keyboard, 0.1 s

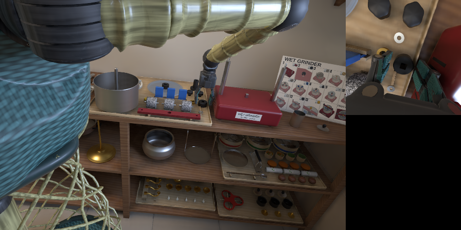R 217 543 1024, -1 100 0, 100 1 -9, 64. Base. Camera 581, 5 54 84, 100 -10 0

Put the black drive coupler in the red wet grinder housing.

> x40
